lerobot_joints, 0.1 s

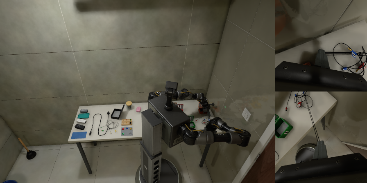R joints 89 34 -104 132 -68 -31 -29, 450 -163 909, 33 21 -92, 52 -85 -1, 0. L joints 78 2 -119 28 -32 30 -104, 742 82 817, 24 -46 -86, -88 -48 0, 0. Torso joints 753. Base. Camera -630 -816 2318, 35 71 -61, 88 -47 -4
{"right_j1.pos": 88.7, "right_j2.pos": 34.4, "right_j3.pos": -104.4, "right_j4.pos": 131.5, "right_j5.pos": -67.7, "right_j6.pos": -31.3, "right_j7.pos": -29.3, "right_grip.pos": 0, "left_j1.pos": 77.8, "left_j2.pos": 2.2, "left_j3.pos": -118.9, "left_j4.pos": 28.5, "left_j5.pos": -32.2, "left_j6.pos": 30.4, "left_j7.pos": -104.1, "left_grip.pos": 0, "t1.pos": 753.5, "forward.pos": 0.0, "left.pos": 0.0, "turn_left.pos": 0.0}

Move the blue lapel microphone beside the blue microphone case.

{"right_j1.pos": 88.6, "right_j2.pos": 34.2, "right_j3.pos": -104.2, "right_j4.pos": 130.9, "right_j5.pos": -67.6, "right_j6.pos": -31.0, "right_j7.pos": -29.7, "right_grip.pos": 0, "left_j1.pos": 77.7, "left_j2.pos": 2.0, "left_j3.pos": -119.0, "left_j4.pos": 28.1, "left_j5.pos": -32.2, "left_j6.pos": 30.5, "left_j7.pos": -104.1, "left_grip.pos": 0, "t1.pos": 753.4, "forward.pos": 0.2, "left.pos": 0.0, "turn_left.pos": 0.0}
